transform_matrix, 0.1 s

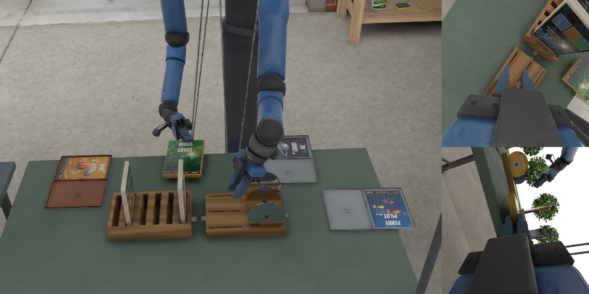R 367 18 35, 60 80 -1, 6 -3 100, 13. L 661 361 178, 32 -34 -89, -56 -82 11, 26. Base. Camera 1722 910 1303, -68 -38 -63, -47 88 -2
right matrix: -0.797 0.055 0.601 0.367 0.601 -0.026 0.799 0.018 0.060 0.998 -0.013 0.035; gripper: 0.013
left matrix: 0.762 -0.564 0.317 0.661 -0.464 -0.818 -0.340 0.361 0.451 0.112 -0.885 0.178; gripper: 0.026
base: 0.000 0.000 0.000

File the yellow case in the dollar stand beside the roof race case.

right matrix: -0.715 0.145 0.684 0.383 0.680 -0.087 0.728 0.020 0.165 0.986 -0.036 0.062; gripper: 0.001
left matrix: 0.762 -0.564 0.317 0.660 -0.464 -0.818 -0.340 0.361 0.451 0.112 -0.885 0.178
